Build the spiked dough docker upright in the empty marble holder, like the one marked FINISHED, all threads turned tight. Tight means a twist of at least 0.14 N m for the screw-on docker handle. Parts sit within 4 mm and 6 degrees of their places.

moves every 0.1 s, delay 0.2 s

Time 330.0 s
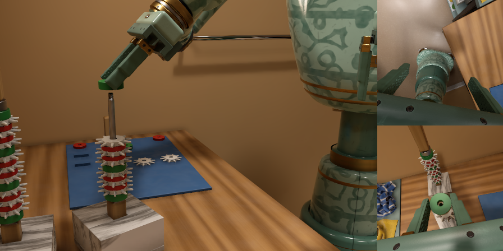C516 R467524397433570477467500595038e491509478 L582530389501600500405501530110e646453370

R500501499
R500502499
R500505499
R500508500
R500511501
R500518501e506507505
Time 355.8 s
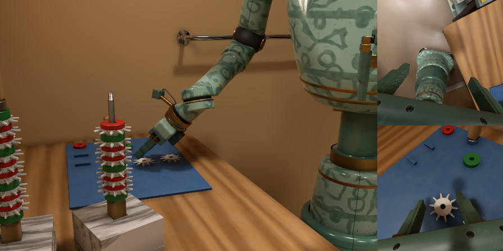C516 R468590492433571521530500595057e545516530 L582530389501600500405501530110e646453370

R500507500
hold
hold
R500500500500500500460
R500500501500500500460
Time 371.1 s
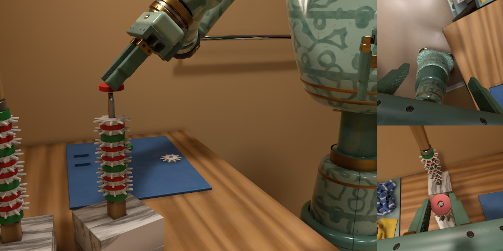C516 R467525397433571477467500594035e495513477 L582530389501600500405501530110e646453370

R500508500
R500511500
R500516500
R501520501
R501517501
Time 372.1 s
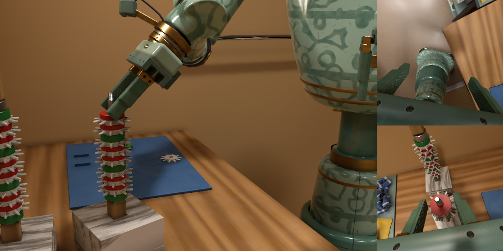C516 R466536397434571476467501594049e502518479 L582530389501600500405501530110e646453370

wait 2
R506498502e496498501
R513496505e496498504
R518496512
R520499520501500500508
R511507531
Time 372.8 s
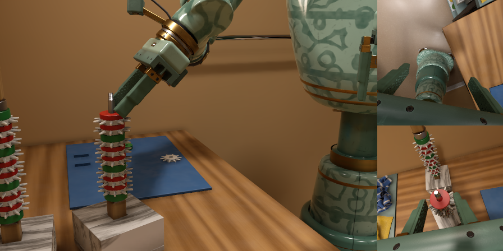C516 R470535398434571476466501594049e501517480 L582530389501600500405501530110e646453370

R498515540500500500500
R489521545e506495552
R485523547e507491554
R484523547e511489551
R485523547500502500500e515488547
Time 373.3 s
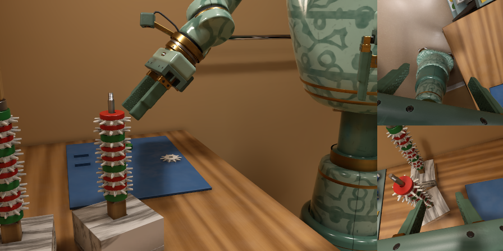C516 R471543420434571476466500594057e504516505 L582530389501600500405501530110e646453370

R488523547500505501500e519490540
R492523547501508501500
R501523547501513500500
R511523546501517500500
R518524547501519501500e536503516
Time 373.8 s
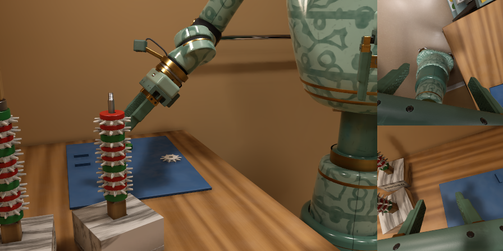C516 R465555443432571482474500597057e512511524 L582530389501600500405501530110e646453370

R522524547500519501500e537501515
R524523546500518500500
R524523546501518500500
R523523547501518500500
R521523547501518500500e529496509
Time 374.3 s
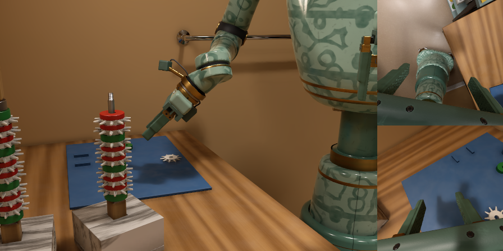C516 R476568469430571506508500600057e532512533 L582530389501600500405501530110e646453370

R517521546501518500500e522495508
R512519545500517500500
R507514535500512500500
R504509523501508500500
R502504512
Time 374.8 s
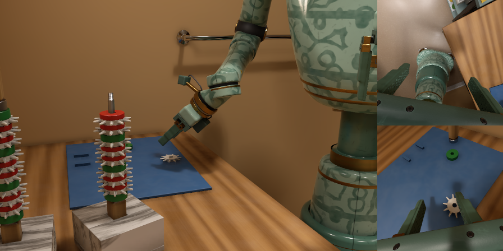C516 R485580494435571528540500592057e547509538 L582530389501600500405501530110e646453370

R500501503500501500500
hold
R500499500
R500500500
R501504500
R501510500
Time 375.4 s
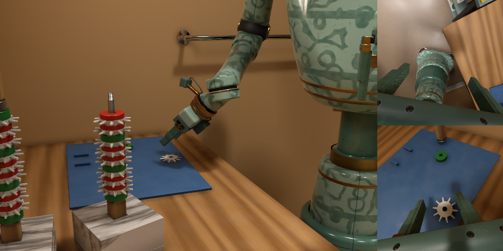C516 R486582498437570532544500590057e549509538 L582530389501600500405501530110e646453370

R501516501500501500500
R501520501
R501519500499500500500
R500516500
R500511500
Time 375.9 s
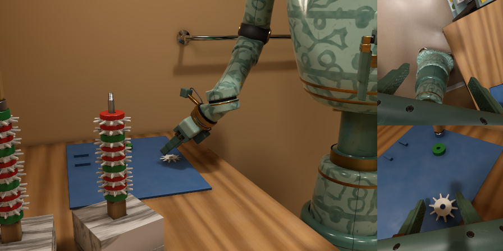C516 R486590498437570532545500589057e549512535 L582530389501600500405501530110e646453370

R500507500
hold
hold
R500499500500500500460
R500500500500500500460
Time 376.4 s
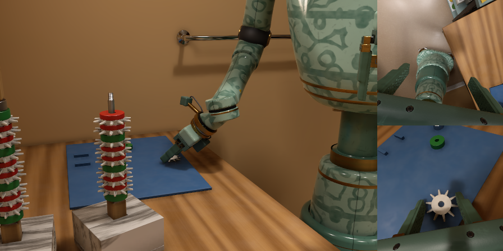C516 R486594498437571532545500589057e549513533 L582530389501600500405501530110e646453370

R500500500500500500460
R501500500500500500490
R500500500500500500490
R500500501500500499490
hold
R500501500500500500500
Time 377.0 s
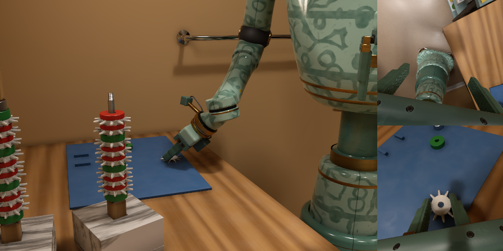C516 R486594498437571532545500589035e549513533 L582530389501600500405501530110e646453370

hold
hold
hold
R500494499e496497504
R499487496500498500500
R497478488500495500500
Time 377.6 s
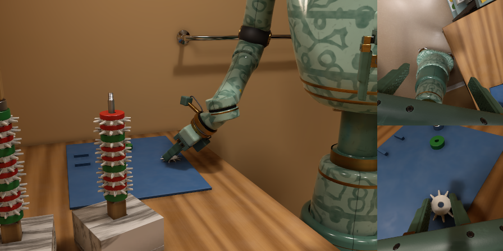C516 R486593498437571532545500589035e548513534 L582530389501600500405501530110e646453370

R496470478500491500500
R493467469500487500500
R491468462500484500500
R491468458500482500500e479498501
R492468458500481500500e476498500
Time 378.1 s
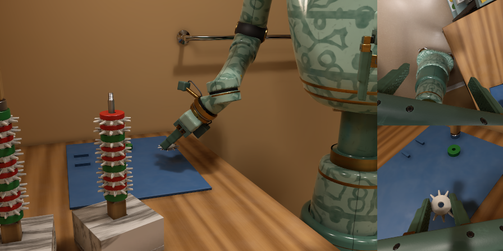C516 R484579487433571521530500595035e544510537 L582530389501600500405501530110e646453370

R492468458500481500500e475499498
R492469458500482500500e473499495
R492469458499482500500e471499493
R493468458499482500500e468498491
R493468459500483500500
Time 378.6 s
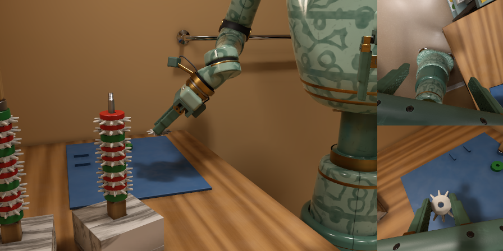C516 R480563466430571500499499600035e533510536 L582530389501600500405501530110e646453370

R493468459500484500500
R493468458500488500500
R493467458499492500500e464505466
R492466458e463505458
R492465458e464503451
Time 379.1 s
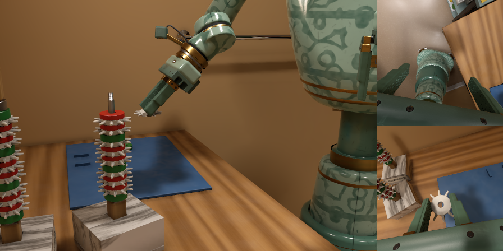C516 R475544441433571478468499595035e511511523 L582530389501600500405501530110e646453370

R493466458e465499448
R493467458e468494447
R493473457
R493480457
R493488458500499500500
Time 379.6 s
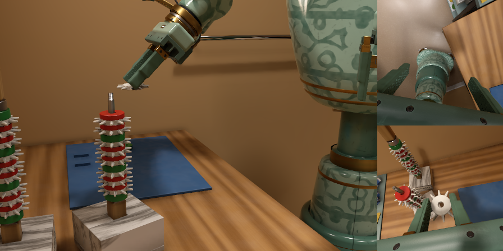C516 R471527420433571477467499594035e495510501 L582530389501600500405501530110e646453370

R493496461
R495502470e506505474
R498506481e507505485
R499506491e506505494
R500505497
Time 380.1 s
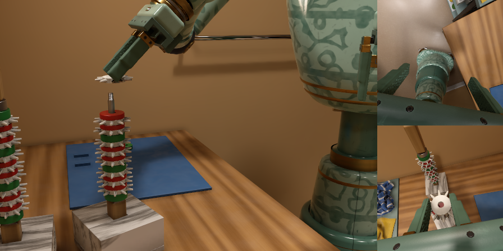C516 R467522399433571477467499594035e493510478 L582530389501600500405501530110e646453370

hold
hold
hold
hold
R500501500
R500503500
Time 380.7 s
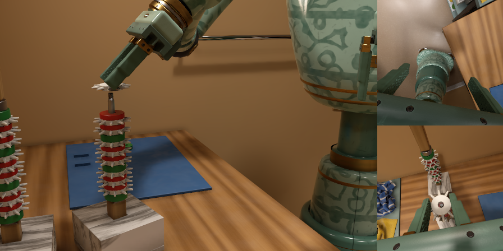C516 R467524397433571477467499594035e494512477 L582530389501600500405501530110e646453370

R499504500
R499507500
R500510500
R501513501
R501515501
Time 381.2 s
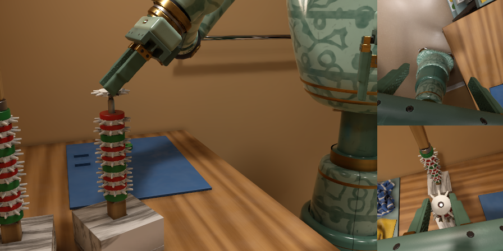C516 R466527397433571477467499594035e496513477 L582530389501600500405501530110e646453370

R500513500
R500509500500500500522
R501504501
R501501501
hold
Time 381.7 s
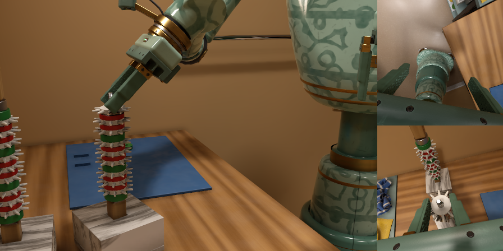C516 R466534397433571477467499594050e500516478 L582530389501600500405501530110e646453370

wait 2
R506498502
R513496506
R518494513e495497510
R518495521500500500492e494496517
R506498532e494495530
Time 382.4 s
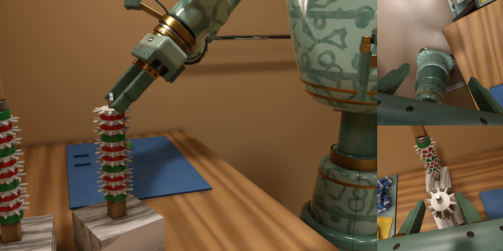C516 R470533398433571477466500594057e499516481 L582530389501600500405501530110e646453370

R491502542
R481504548
R477505550
R476506551500501500500
R476506551
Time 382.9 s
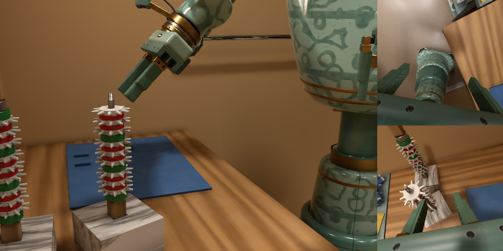C516 R468533419434571476466500594049e499512505 L582530389501600500405501530110e646453370

R475506551
R477506551501502501500e526488544
R481509551501505501500e528490537
R486513551500508500500e532494529
R493518552500513500500e536499522
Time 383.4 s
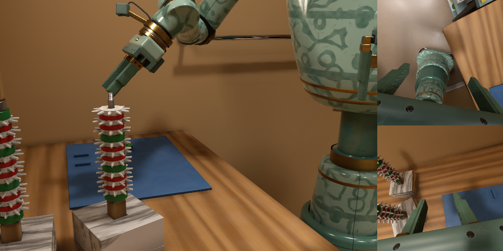C516 R457536443434571476467500594049e510507527 L582530389501600500405501530110e646453370

R498521552501516501500
R501524552501517501500
R501525551500518501500
R501526550500518501500e532504504
R500527549501517500500e526503501
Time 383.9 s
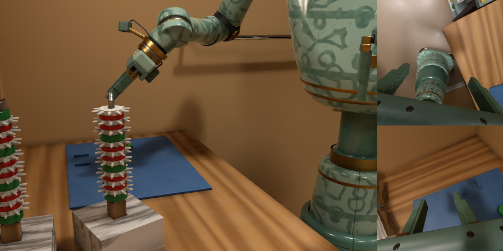C516 R453547472430571493490500599049e529507538 L582530389501600500405501530110e646453370

R498529548501516500500e523506497
R497530545500516500500e519508494
R498532543500515500500e515509492
R499534542500515500500e512509490
R499535540500514500500
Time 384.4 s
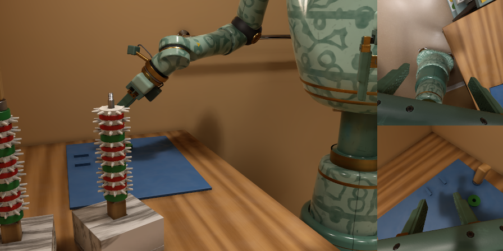C516 R452564501431571517524500597049e545510537 L582530389501600500405501530110e646453370

R499533537500512500500
R500525528500509500500
R500515518501506500500
R500507508501503500500
R500502502
